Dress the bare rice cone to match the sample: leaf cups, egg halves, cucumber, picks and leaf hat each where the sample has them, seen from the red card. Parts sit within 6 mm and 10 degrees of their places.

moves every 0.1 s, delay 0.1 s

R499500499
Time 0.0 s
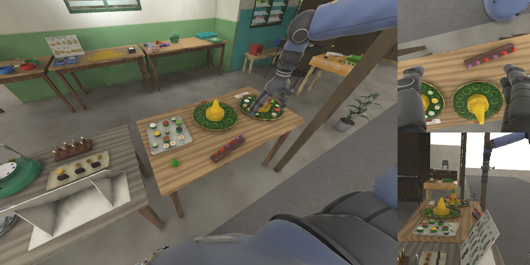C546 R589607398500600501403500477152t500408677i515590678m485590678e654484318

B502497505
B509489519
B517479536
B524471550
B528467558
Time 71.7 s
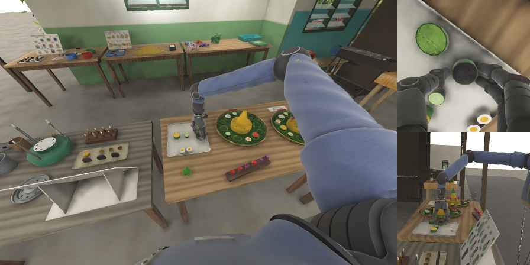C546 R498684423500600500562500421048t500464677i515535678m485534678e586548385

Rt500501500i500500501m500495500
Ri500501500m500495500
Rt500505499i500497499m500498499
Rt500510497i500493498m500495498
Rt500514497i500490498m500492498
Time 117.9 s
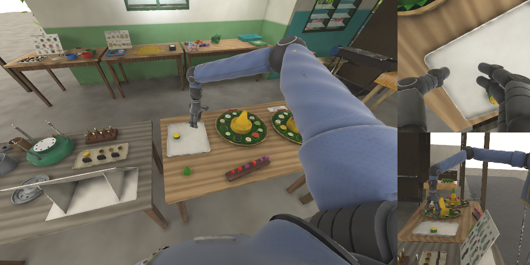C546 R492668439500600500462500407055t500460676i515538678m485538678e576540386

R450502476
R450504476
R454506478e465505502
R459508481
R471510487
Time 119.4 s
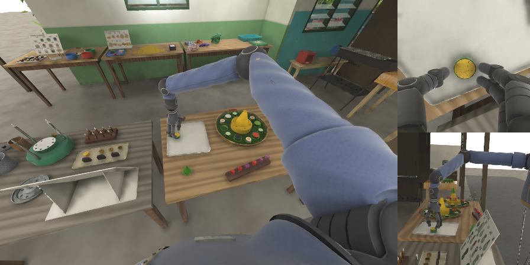C546 R457678424500600500463500407055t500460676i515538678m485538678e549548388

R500512498t500504500i500496500m500496500
R499507499i500495500m500495500
R499504499t500504500m500495500
R499502499t500504500i500495500m500495500
Rt500504500i500495500m500495500
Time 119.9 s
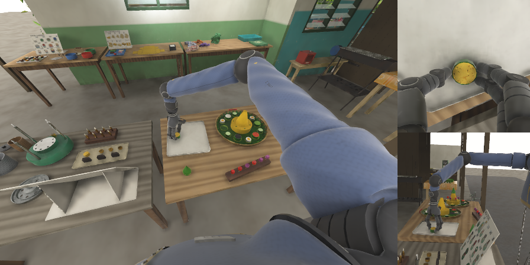C546 R457682424500600500463500407047t500464676i515534678m485534678e549551388

Rt500499500i500501500m500499500
Rt500503499i500498499m500497499
R500499499t500508498i500494498m500494498
R500491499t500512497i500491498m500491498
R503482500m500492498e504485500
R515475503t500511497i500491498m500491498
R530474507
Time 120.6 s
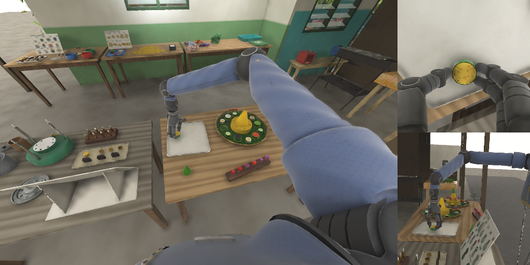C546 R458678424500600500463500407043t500466676i515532677m485531678e550549388

R544481509
R552487511
R555494512
R555497512e544493494
R555499512e540493493
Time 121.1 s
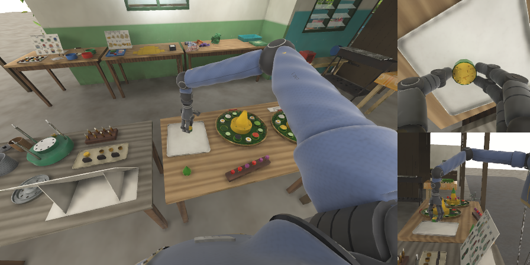C546 R483671430500600500463500407042t500466676i515532677m485531678e571542387

R556499512e540496492
R555500512e539499491
R555500512e540496489
R555500511e536497489
R554499512e536498488
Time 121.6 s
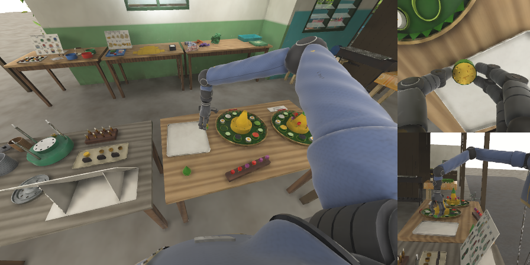C546 R513670437500600500463500407042t500466676i515532677m485531678e593540382

R555501512e533499488
R555504512e531501488
R551506511e527503489
R544509509e523503490
R531511506
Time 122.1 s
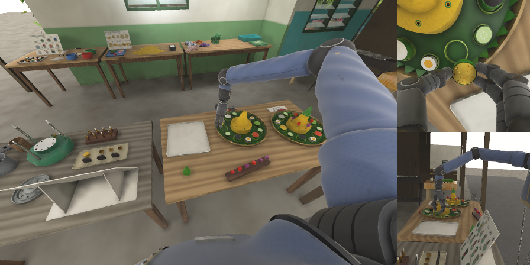C546 R541672444500600500463500407042t500466676i515532677m485531678e611540376

R518511504
R508508501
hold
hold
hold
hold
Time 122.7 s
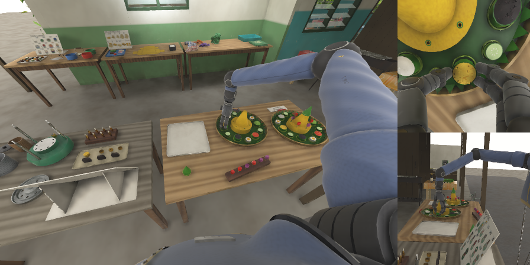C546 R549676445500600500463500407042t500466676i515532677m485531678e615542374

hold
R499504499
R498508499
R498513498
R499514499t500508499i500494499m500494499
R500511499t500503500i500498500m500498500
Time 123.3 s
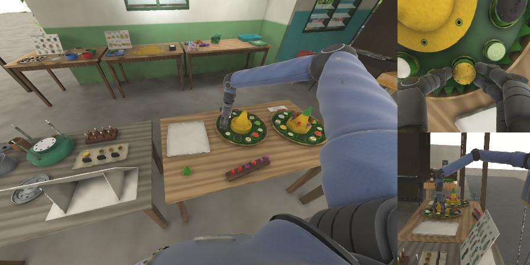C546 R548680445500600500463500407042t500466676i515532677m485531678e614543374

R499505499t500499500i500501500m500501500
R499501499t500498500i500502500m500502500
Rt500497500i500503500m500503500
Rt500497500i500503500m500503500
Ri500503500m500503500
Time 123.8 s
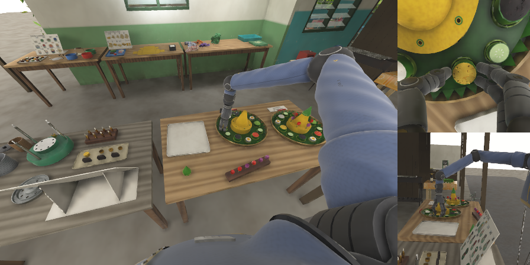C546 R549682445500600500463500407048t500464676i515534678m485534678e613545375

R499498499m500503500
R499491499t500499500i500502500m500503500
R499481497t500504500i500496500m500495500
R500469491500499500500t500511500i500489500m500488500
R502462482500497500500t500511500i500489500e515476490
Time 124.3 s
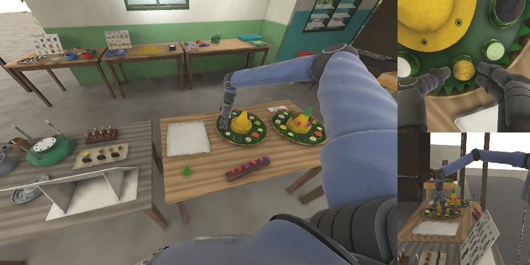C546 R549675444500600500463500407045t500465676i515533678m485532678e616541373

R503464469500495500500t500501500i500500501m500499500
R503470457500494500500t500504499i500497499m500497499
R504478450499494500500t500503500i500497500m500497500
R504484447499493500500t500503500i500497500m500497500e527490481
R504489445499493500500t500505499i500495499m500495499e526492481
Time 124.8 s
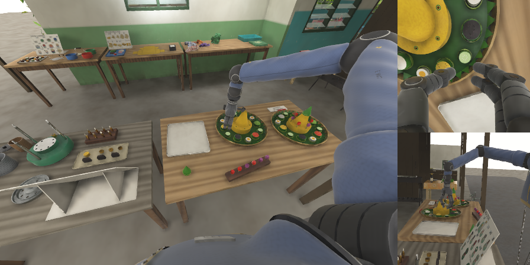C546 R550661425500600501472501404030t500473676i515527678m485526678e628533365

R504492444499493500500t500502500i500498500m500498500e525496481
R505494444498493500500t500502500e525499481
R504494444498493500500t500505499i500496499m500495499e522499482
R504493444499494500500t500500501i500499500m500499500e522498481
R504494444499494500500t500504499i500497499m500497499
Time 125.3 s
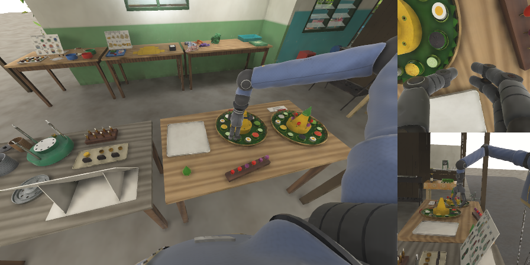C546 R552657396500600501485501401022t500477675i515523677m485521677e642530355

R504494449499493500500t500497501i500501501m500503501
R503495454499493499500
R502497464499494499500
R501498475499496500500e506498493
R501499488e504497495
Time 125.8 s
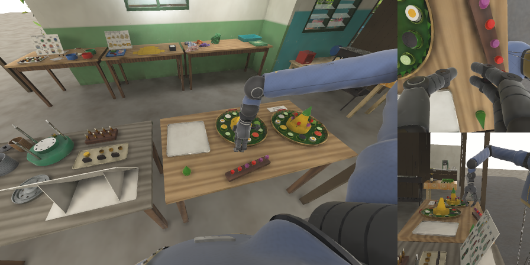C546 R555654374500600502496502400025t500475676i515523678m485523678e651531347

Re501498498
hold
R499501499
hold
hold
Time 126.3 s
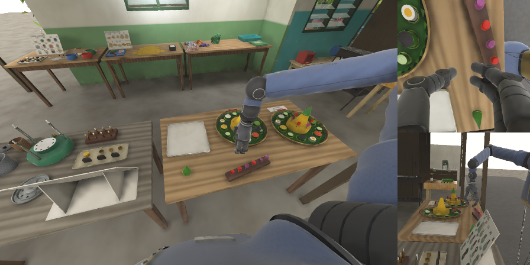C546 R555654372500600501496501400026t500475676i515523678m485523678e652530346

B496500500
B483501500
B468502500
B457502500
B454502500
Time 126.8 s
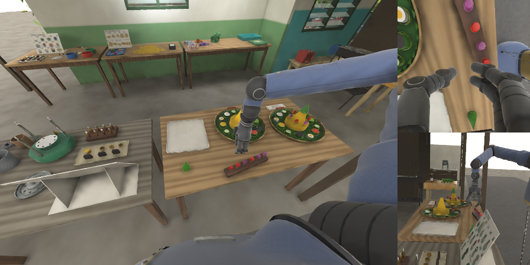C546 R555654371500600500496500400026t500475676i515523678m485523678e652530347

B460502500
B473501500
hold
R499501501
hold
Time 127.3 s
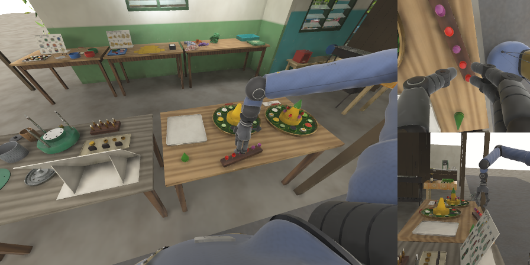C546 R555654372500600501496501400026t500475676i515523678m485523678e652530346

hold
hold
hold
hold
R499509501
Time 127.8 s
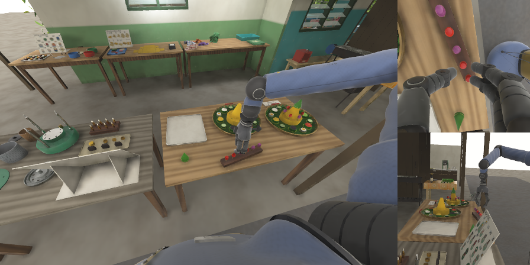C546 R555654372500600501496501400026t500475676i515523678m485523678e652530346

R499517502
R500521501
R499518500500499500500
R499511499
hold
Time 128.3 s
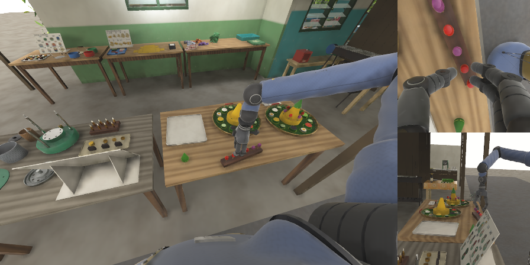C546 R555662373500600500497500400026t500475676i515523678m485523678e650534348

hold
hold
hold
R495506499
R491512498
R492518498e490505510
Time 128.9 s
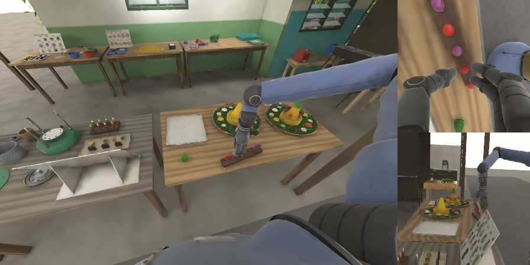C546 R554664373500600500497500400026t500475676i515523678m485523678e649536350

R496520498
R499517499500500500500
R500513499t500504500i500496500m500496500
R500508499i500495500m500495500
R500504499t500504500i500495500m500495500e503508498
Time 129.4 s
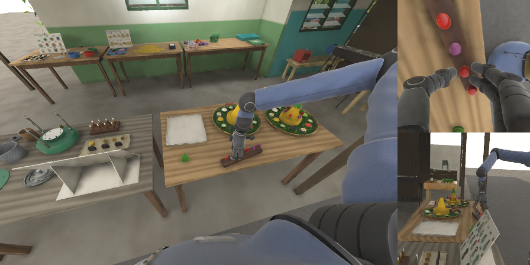C546 R552672373500600500497500400025t500476676i515523678m485523678e646539353

Rt500504500i500495500m500495500e504509497
R499501499t500504500i500495500m500495500
Rt500504500i500495500m500495500
Rt500501500i500499500m500499500
R500499498t500505498i500497498m500497498
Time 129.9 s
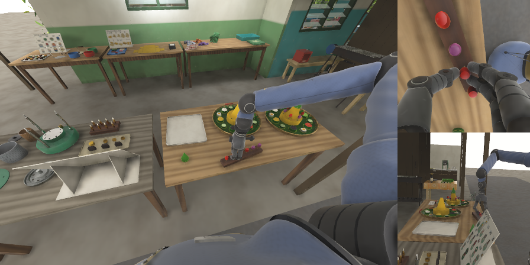C546 R552673373500600500497500400013t500481677i515516678m485517679e647541352

R500491498t500509496i500494497m500493497
R499481499t500512495i500491496m500491496
R499469500i500492497
R500461503m500491497e506479491
R506463514
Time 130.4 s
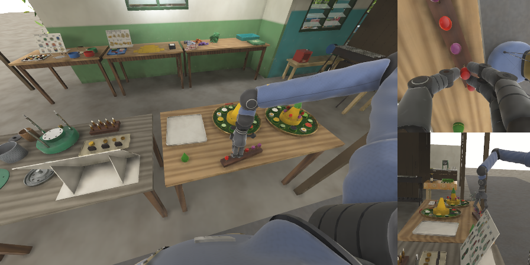C546 R552665373500600500497500400011t500482676i515515677m485516678e649538350

R511471527
R517481539
R519488547e500492498
R521493550
R520496550
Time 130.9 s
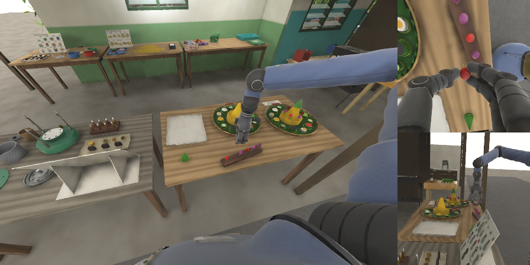C546 R559651389500600500497500400011t500482676i515515677m485516678e652531346

R521499550
R521499550
R521500551e489498510
R521500550e486496512
R521500550
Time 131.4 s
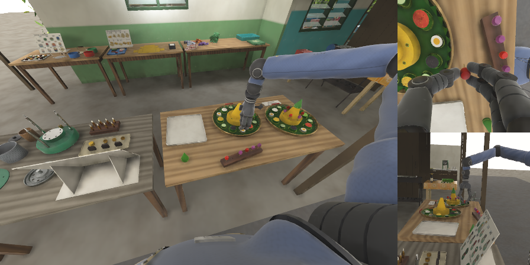C546 R572650419500600499497499400010t500482676i515515677m485516678e646530351

R521500550
R521500551
R521500551e478501518
R521502550e474500520
R520504550
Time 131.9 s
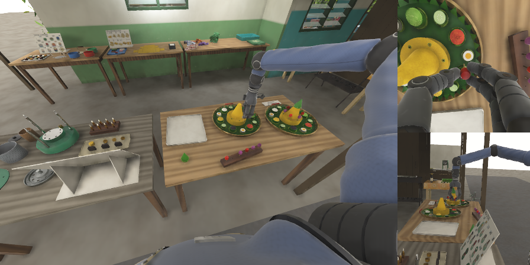C546 R583650443500600499497499400010t500482676i515515677m485516678e639530357

R519507546
R516510541
R511512528
R506512516
R502509506
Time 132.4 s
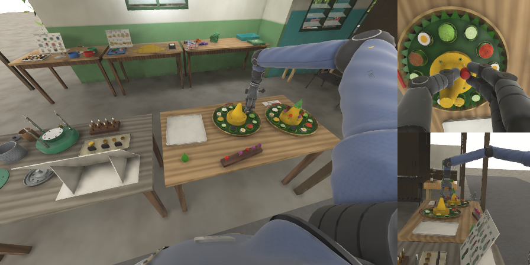C546 R593654466500600499497499400010t500482676i515515677m485516678e625534367

R500503501501501499500
hold
R499500498
hold
hold
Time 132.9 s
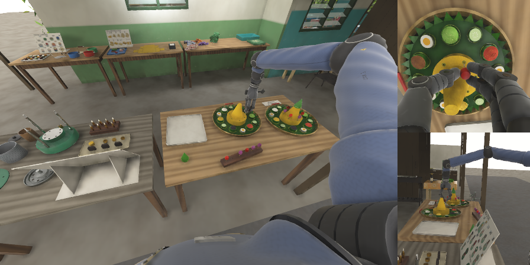C546 R593656468500600500496500400010t500482676i515515677m485516678e623535369

hold
R500499498
hold
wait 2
R499505499
R499511498
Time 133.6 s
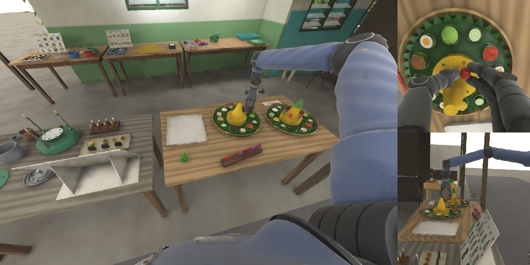C546 R593656468501600500496500400010t500482676i515515677m485516678e623535368

R499511498
R499507499
R498503499
R498503499
R498503499
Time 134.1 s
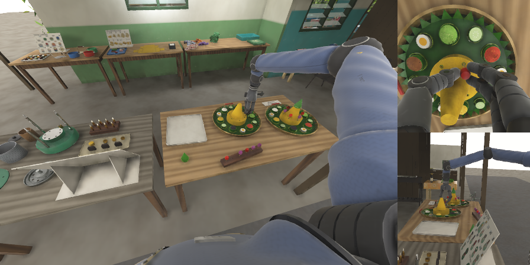C546 R593661467501600500496500400010t500482676i515515677m485516678e623538369

R499503499
R499503499
R499504499
hold
hold
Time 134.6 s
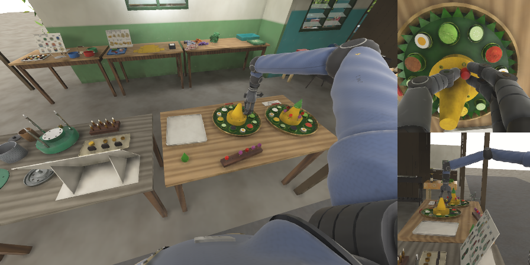C546 R593663468501600500496500400010t500482676i515515677m485516678e623539369

hold
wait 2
R499504499
R500508499
R500510499
R500509499t500507497i500495498m500493497
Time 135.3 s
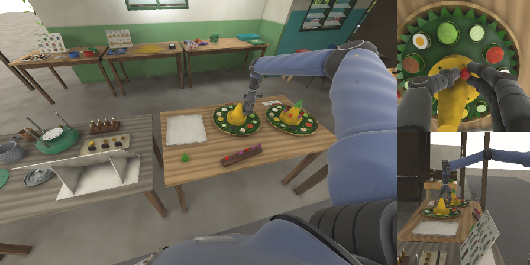C546 R593665468501600500496500400010t500482676i515515677m485516678e622540370

R499507499t500503499i500498499m500498499
R499504499t500499500i500501500m500501500
Rt500498500i500502500m500502500
Rt500497500i500503500m500503500
Rt500496500i500505500m500504500
Rt500494500i500507500m500506500
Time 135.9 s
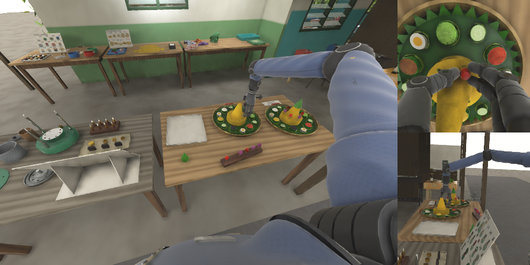C546 R593668468501600500496500400015t500480676i515517677m485518678e622542370

Rt500496500i500505500
R499498499m500503500
R499491499e499494500
R500481498e501487498
R499467496
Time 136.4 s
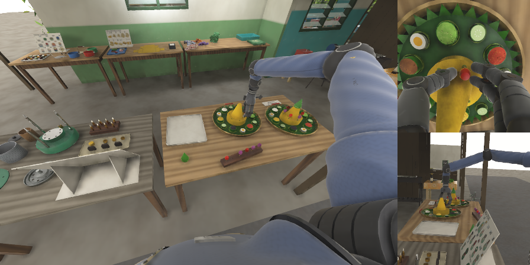C546 R593667468501600500496500400026t500475676i515523678m485523678e622541370

R499458492
R499459480
R498467467
R497480456
R495491448e535494473
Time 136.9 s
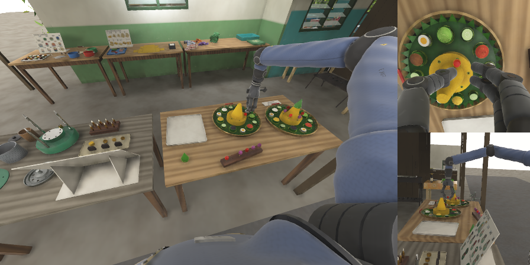C546 R593649460501600501496501400026t500475676i515523677m485523678e631530363

R495498445e534497472
R495500444e533501472
R496501444e532505472
R496500443e530504472
R495501443499499501500e528506472
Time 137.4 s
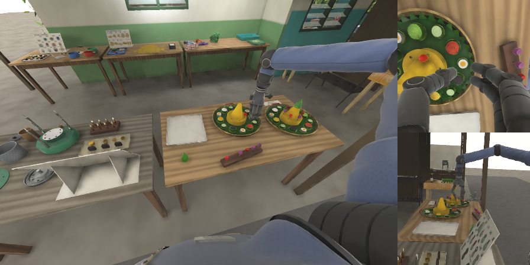C546 R590646432501600501496501400026t500475676i515523677m485523678e650529347

R495501444e525505473
R496501444
R496502445
R495509447
R496518452
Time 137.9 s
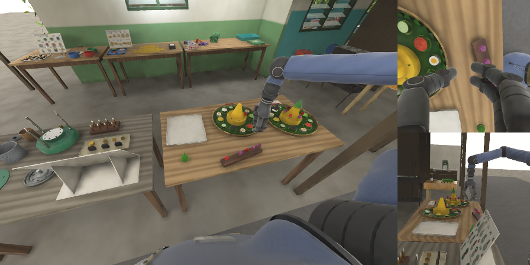C546 R588646403500600502497502400026t500475676i515523678m485524678e664532332

R497528464e510512489
R498534477e502510498
R498531488
R499522494
R499510497
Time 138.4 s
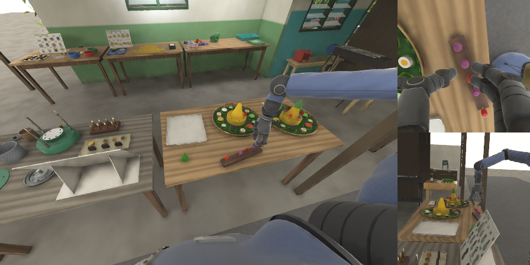C546 R587660387500600500497500400026t500475676i515523678m485524678e668538328

R499504498
hold
hold
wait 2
R499499500
hold
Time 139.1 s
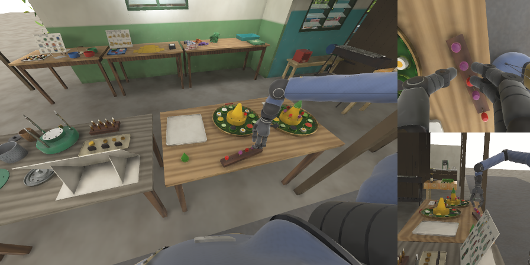C546 R587663387500600500497500400026t500475676i515523678m485524678e668539328

hold
hold
R500506499
R500512499
R500517499
R500518499
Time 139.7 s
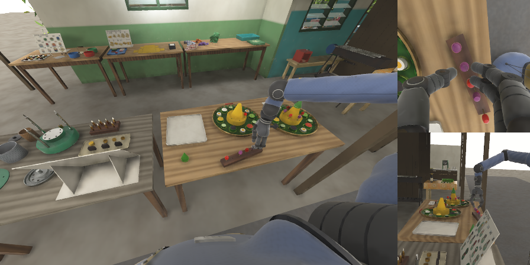C546 R587665387500600500497500400026t500475676i515523678m485524678e668540329

R499517499
R499513499t500503500i500497500m500496500
R499508499m500495500
R499504499t500504500i500496500
Rt500504501i500496501m500495500
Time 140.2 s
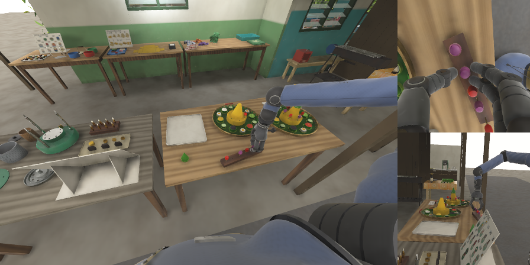C546 R587673387500600500497500400022t500477676i515522678m485521678e667543330

Rm500495500
Rt500504500i500496500m500495500
Rt500501500i500494500m500495500
R499498499i500499500m500499500
R499491499t500506498i500496499m500497499
